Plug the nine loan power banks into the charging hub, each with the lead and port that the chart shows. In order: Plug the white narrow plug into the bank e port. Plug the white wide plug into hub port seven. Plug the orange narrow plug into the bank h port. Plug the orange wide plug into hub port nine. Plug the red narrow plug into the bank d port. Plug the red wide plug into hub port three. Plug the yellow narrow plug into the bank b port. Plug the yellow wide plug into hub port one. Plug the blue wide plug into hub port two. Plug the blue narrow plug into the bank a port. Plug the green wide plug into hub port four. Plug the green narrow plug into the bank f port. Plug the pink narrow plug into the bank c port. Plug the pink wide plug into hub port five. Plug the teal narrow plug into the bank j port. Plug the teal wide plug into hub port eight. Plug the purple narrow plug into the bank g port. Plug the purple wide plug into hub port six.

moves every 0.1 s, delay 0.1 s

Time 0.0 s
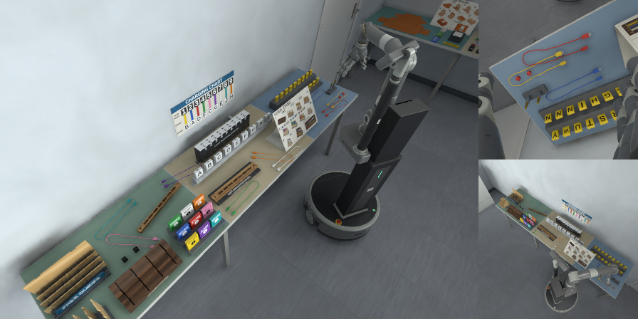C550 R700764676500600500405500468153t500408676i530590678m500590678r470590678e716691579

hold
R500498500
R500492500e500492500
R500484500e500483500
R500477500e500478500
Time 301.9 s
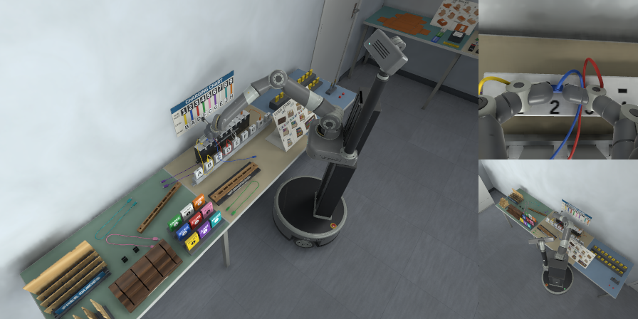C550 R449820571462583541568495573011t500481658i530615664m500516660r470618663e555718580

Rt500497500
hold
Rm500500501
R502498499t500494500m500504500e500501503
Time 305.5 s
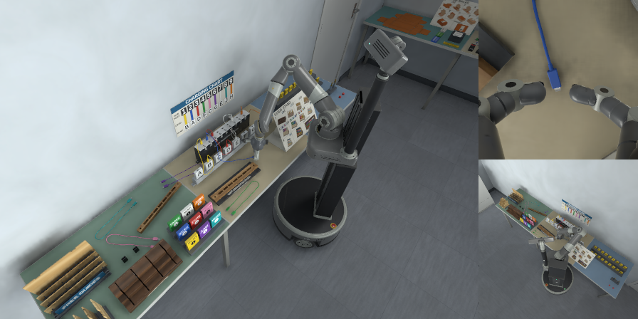C550 R529853560490599505502495600025t500474657i530624657m500522659r470623659e579717616

R500509500t500500501
R500507500m500504502r500508493
R500504500r500505496
R500502500r500502498
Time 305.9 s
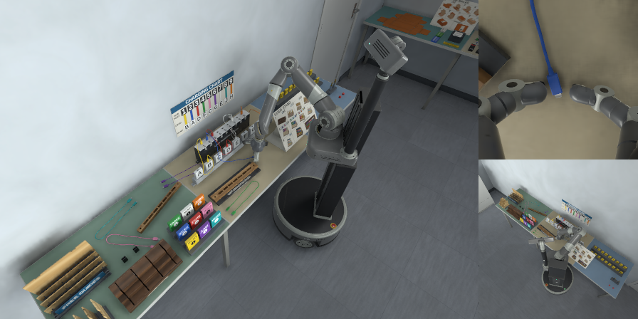C550 R529857560490599505502495600025t500475658i530624657m500523660r470624658e577720616

hold
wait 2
Rt500505500m500495500
hold
Rm500495500
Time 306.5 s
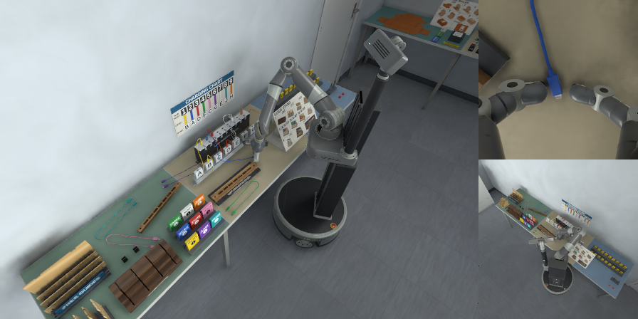C550 R529857560490599505502495600022t500477658i530624657m500521660r470625657e576721616

Rt500504500m500495500
Rm500495500
Rt500503500m500495500
Rt500504500m500495500
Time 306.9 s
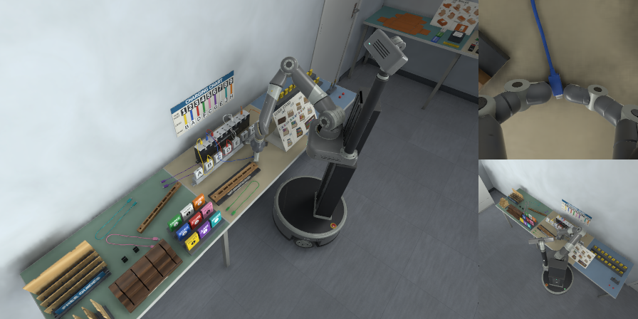C550 R529857560490599505502495600012t500481658i530624657m500516660r470625657e576721616

Rt500504500m500495500
Rt500500499m500499499
R500500500t500503497i500497503m500494496r500497503
Rt500505495i500493506m500490493r500493506
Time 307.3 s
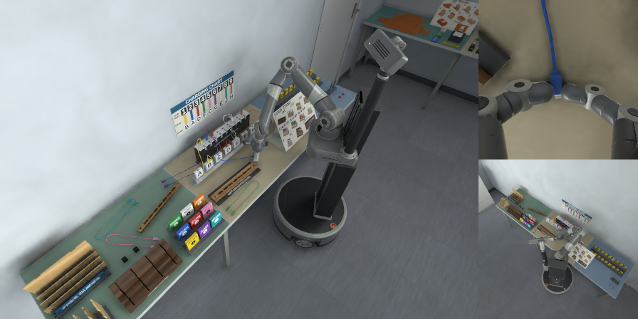C550 R529857560490599505502495600008t500482658i530624657m500513660r470625657e577721616

Rt500504498i500493506m500494497r500493506
Rt500505498i500492506m500492497r500493505
Ri500492506r500493505
Rt500506498i500492506m500491496r500493505
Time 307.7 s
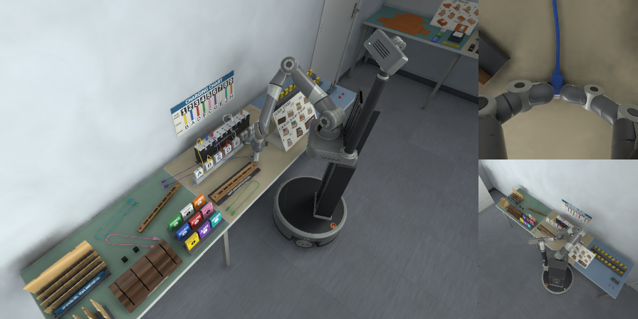C550 R529857560490599505502495600006t500483657i530616664m500512659r470616664e577721616

Rt500507497i500492505m500489495r500492505
Ri500493504m500488494r500492505
R503500501501501496500t500508496i500494503r500492505e498503500
R507498503501501488500i500493504m500487493r500492505
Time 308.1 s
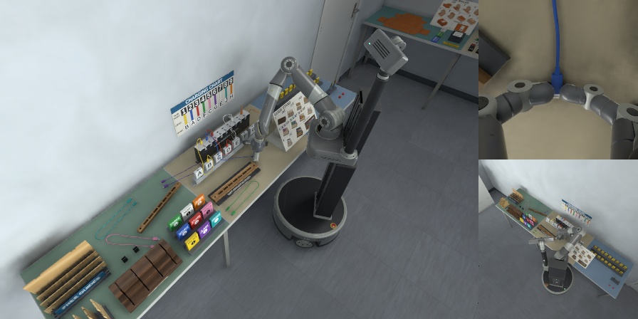C550 R529857561490599506502495600006t500483658i530607670m500512660r470609669e577720616

R510498505501501482500t500509495i500493504m500486492r500492504
R511499505501501480500
R512500504502501480500t500510494i500495503m500484491r500494503
R512501505502501479500
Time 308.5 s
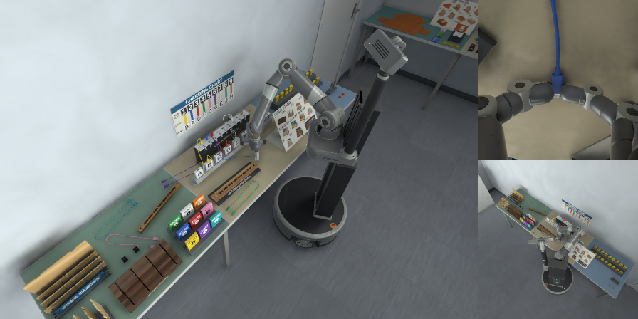C550 R534856563515599507502492600006t500483658i530601673m500512660r470600673e573722614

R512502504501501479500i500494503r500496502e482519492
R513504505501502479500e482523493
R511506504500502483500e485520494
hold
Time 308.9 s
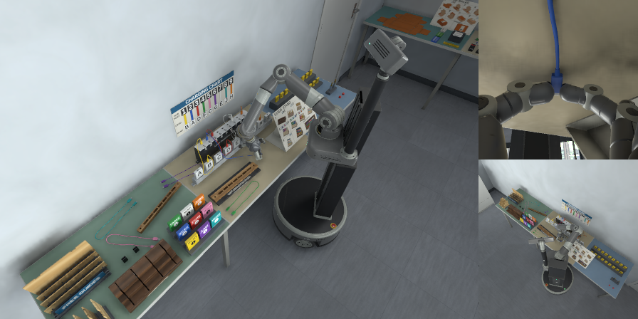C550 R539855564542590510500488599006t500483658i530602673m500512660r470596676e565728610

R505505501498501496500
hold
hold
hold
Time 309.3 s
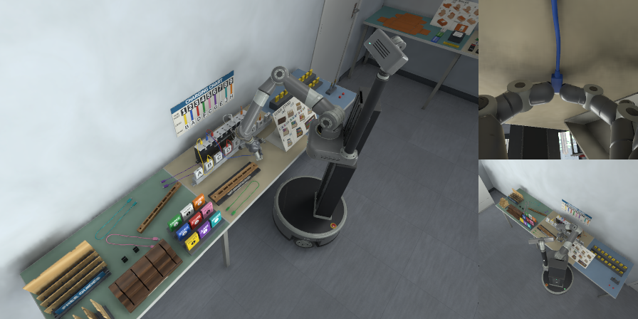C550 R540856564546588512499487599006t500483658i530603672m500512660r470596676e563730607

Rt500505497i500496502m500492495
Rt500500501i500500501m500499500
Rt500498500i500499500m500501500
Rt500497500i500499501m500503500
Rt500495500i500499500m500505500
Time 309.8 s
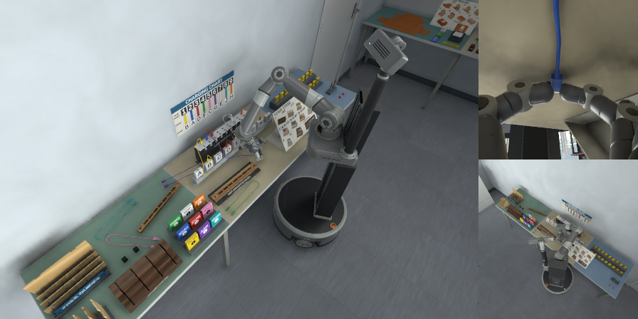C550 R540856564546588512499487599006t500483659i530605671m500512660r470596676e563730607

Rt500493500i500504498m500509500r500508496
Rt500495500i500509494r500516491
Rt500497499i500515489r500517490
Ri500517487r500516490
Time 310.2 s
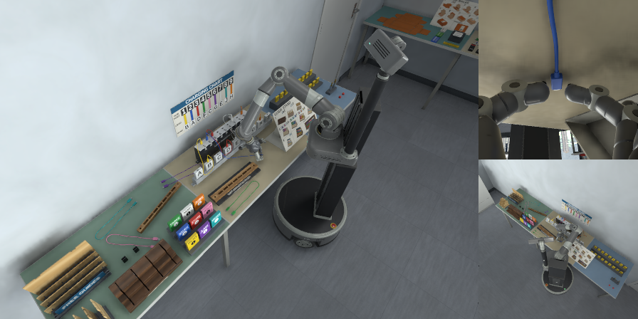C550 R540856564547588511500488599019t500477659i530610668m500519660r470602672e563731608

Ri500515488r500513491
R497500500i500506495r500511492
R493500500499501500500i500499500r500507494
R490501500
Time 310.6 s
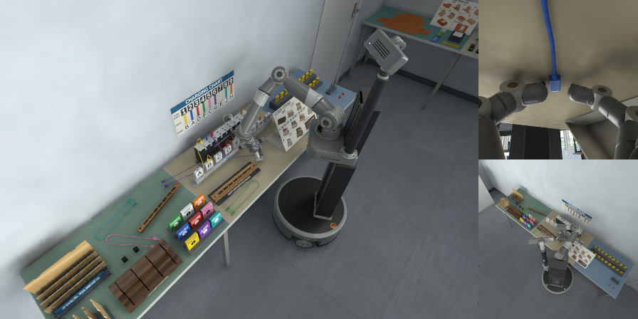C550 R540857565547588509501489599022t500476657i530627655m500521660r470620661e563732609

R489500500500501500500i500501499r500501499
R492500500i500503497r500504496
R496502501i500503497
Ri500505496r500504496
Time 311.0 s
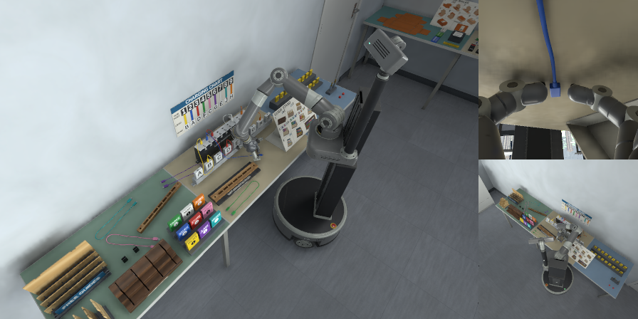C550 R536857565547588508502490599022t500476657i530621660m500521660r470622660e562733608

R500502501t500501501i500503497r500504496
hold
Ri500504496
hold
R500502501t500504501i500504496m500495500r500503497
hold
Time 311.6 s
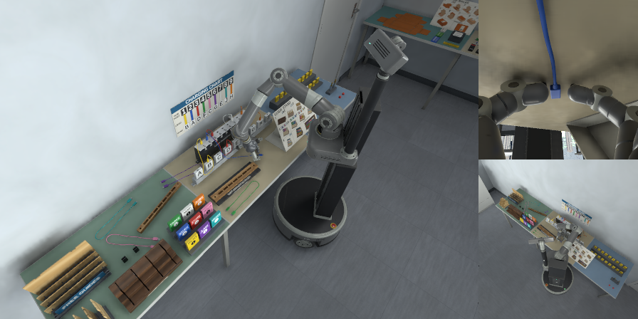C550 R536857564547588508502490600021t500477657i530621660m500521660r470622660e562733608

Rt500504501m500495500
Rt500503501m500495500
Rt500503501m500495500
Rm500495500
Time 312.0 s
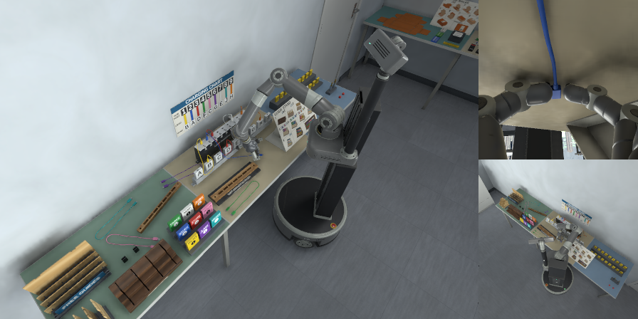C550 R535857564547588508502490600010t500481657i530620661m500515660r470621660e562733608

Rt500503501m500495500
Rt500499500m500499499
Rt500502499i500503497m500495497r500502498
Ri500502499r500500499
Rt500503499i500501500m500494497r500499500
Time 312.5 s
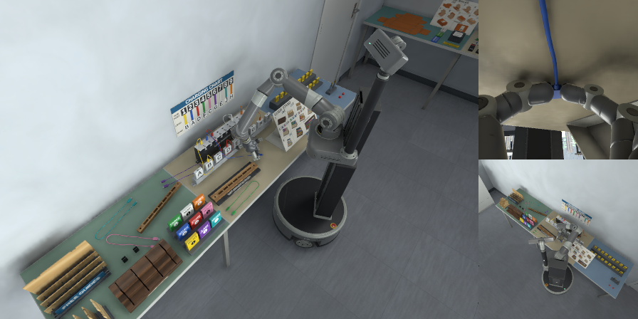C550 R535857564547588508502490600006t500482658i530620661m500512660r470621661e562733608

Rt500504499i500499501m500493497r500499500
Rt500504498i500497502r500501500
Ri500496503m500492496r500501499
hold
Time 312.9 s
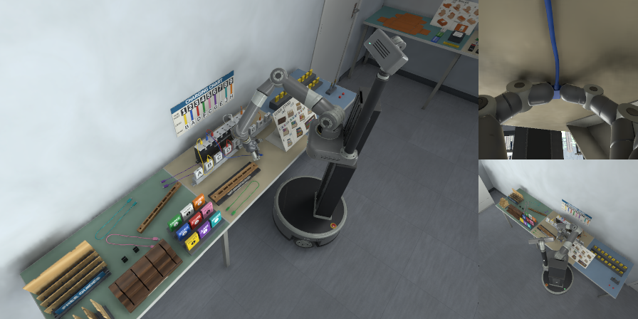C550 R535857565547588508502490599006t500483657i530620661m500512660r470615666e562733608

R500494500502499501500t500506498i500493505m500490495r500498502
R498480500506498504500t500506497i500492506r500494504
R494464497510497507500t500507496i500492506m500489494
R490451495512496510500t500508496i500492505m500488494r500494504e510453476
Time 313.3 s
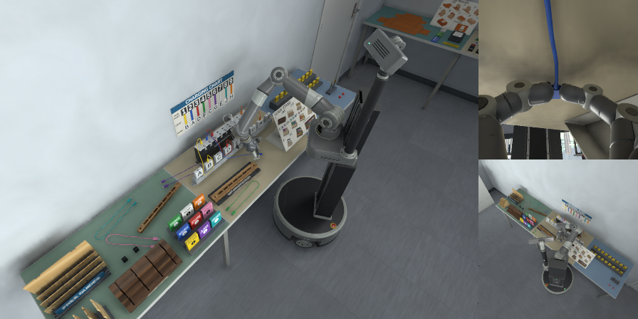C550 R535853565545589512501486599006t500482658i530614666m500511660r470614666e562729606

R485444494513498513500t500509495i500492505m500487493r500493504e515449473
R481442493513502515500r500493504e518449470
R478442492512504516500i500494503m500486492r500494504e520452468
R475444491512504517500t500510494m500485491r500494503e521458467
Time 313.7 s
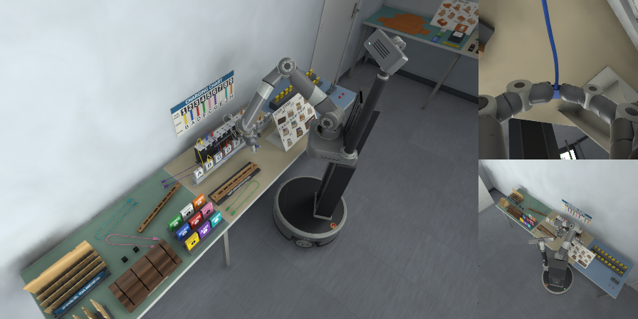C550 R528830563527592530504468595006t500483658i530605671m500511661r470605671e569707594

R472446490511504517500i500495502r500495503
R469448490509504517500i500495503m500484491r500497501
R468452490506504517500i500495502r500496501
R470458491504504515500
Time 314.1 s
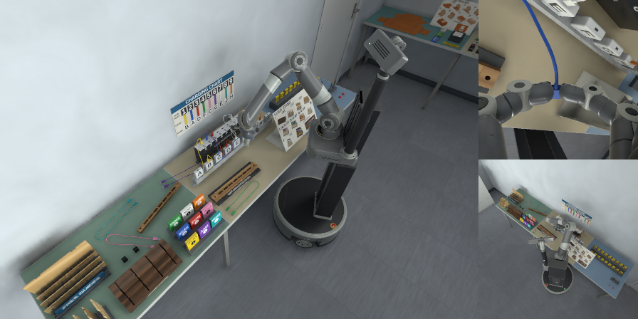C550 R516806559505590543520457588005t500483658i530599674m500511661r470600674e578690580

R478470494503503511500t500511494i500497501r500496502e508491489
R490486497t500509494m500487492
Rt500510494m500485491
Rt500507496i500499501m500490494r500498501
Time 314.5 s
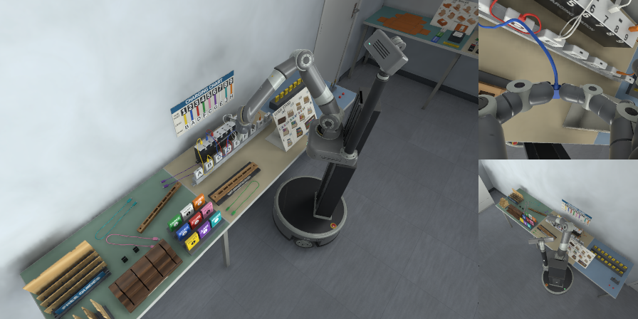C550 R506792556493588547531457585005t500483658i530595676m500511661r470596676e582685575

Rt500506497m500493496
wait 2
R500501500
R500502500
hold
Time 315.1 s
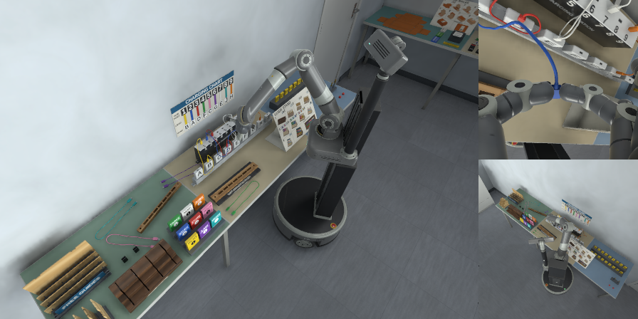C550 R506793556492588547531457585005t500483659i530594677m500511661r470594677e582685575

hold
hold
B503500505
B510500519
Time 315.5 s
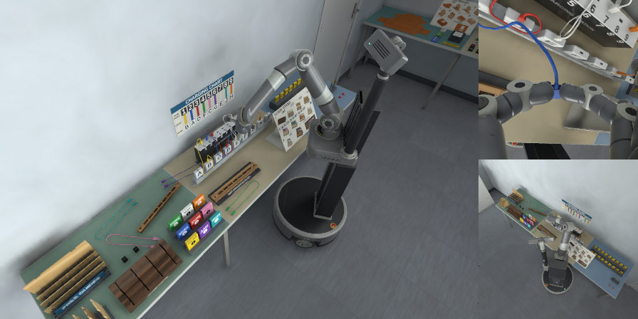C550 R506793556492588547531457585005t500483659i530594677m500511661r470594677e581686575

B520501537
R499500499 B527501551
R499500498 B529501555
B527501551
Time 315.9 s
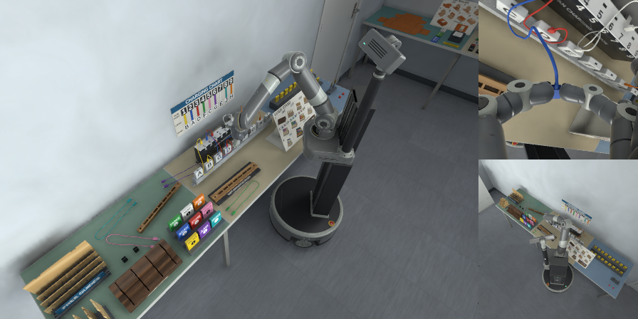C550 R497793541487588546521457588005t500483659i530594677m500511661r470594677e572685570

B520501539
B510500519
hold
R502499503
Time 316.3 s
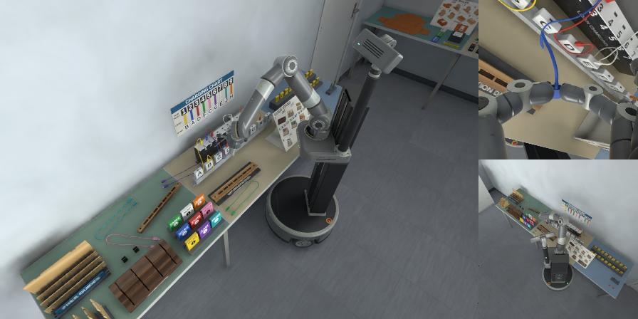C550 R491793527483588545512457589005t500483659i530594677m500511661r470594677e561686562

R500500502
hold
hold
hold
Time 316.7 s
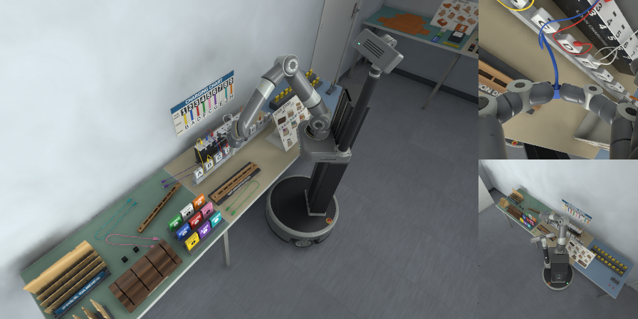C550 R492793528483588545513457589005t500483659i530594677m500511661r470594677e562685562

R488485499500500505500
R476469497501499511500
R470459495506496516500
R467457494510492519500t500506495m500491495r500501500
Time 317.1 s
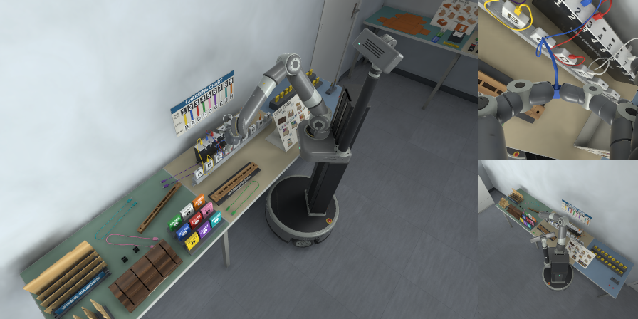C550 R485784528473585546516457589005t500483659i530594677m500511661r470594677e564684561

R462460493512491522500t500507495i500500499m500490494e506495488
R458466493512491523500t500508494m500488493e498501489
R452481491509492523500t500509494m500487492e486509489
R448497489506494524500t500510494i500501500m500485492e474518488
